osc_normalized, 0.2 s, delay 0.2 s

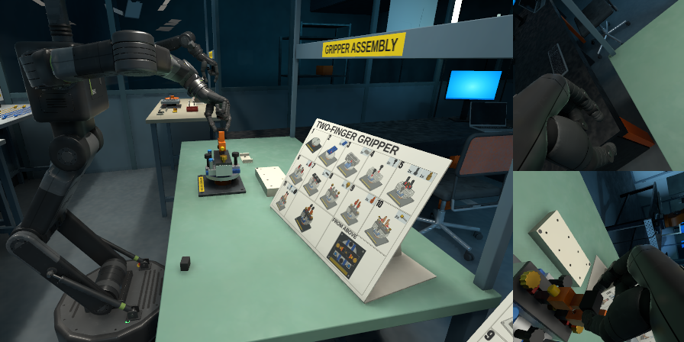R 501 -196 205, 2 -48 -88, 100 3 1, 12, tips 16 28 124, 15 66 125, 7 45 62, -10 43 56, -22 41 51. L 510 426 326, 0 1 -100, -100 0 0, 17, tips 15 -24 124, 16 -69 126, 7 -43 74, -10 -40 66, -21 -39 60. Base. Camera 422 -1213 429, 19 92 -35, 98 -20 0

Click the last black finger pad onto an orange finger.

[-0.008, -0.035, 0.090, 0.006, 0.000, -0.031, 0.57, 0.000, -0.011, 0.000, 0.000, 0.013, 0.000, 0.000, -0.003, 0.031, 0.001, -0.006, 0.030, 0.003, -0.014, 0.021, 0.000, 0.000, 0.000, 0.000, 0.000, 0.000, 0.65, 0.000, 0.000, 0.000, 0.000, 0.000, 0.000, 0.000, 0.000, 0.000, 0.000, 0.000, 0.000, 0.000, 0.000, 0.000, 0.000, 0.000, 0.000]
